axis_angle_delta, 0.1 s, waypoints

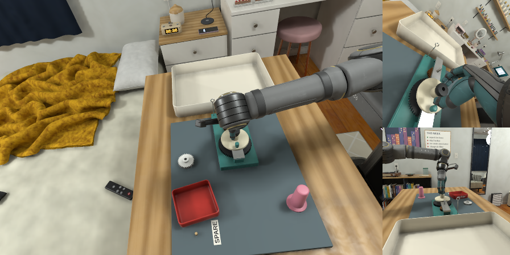R 582 52 108, 0 -1 -100, -37 -93 0, 38, tips 13 14 105, 20 64 105, 6 64 105. Base. Camera 669 484 634, 6 -66 -75, -99 7 -14

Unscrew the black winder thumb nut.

position: 0.1 0.0 0.0; rotation: 0.27 0.26 0.93 0.8; gripper: 3.8; thumb: 0.0 0.0 0.0; index: 0.0 0.1 0.0; middle: 0.0 0.0 0.0
base: 0.0 0.0 0.0
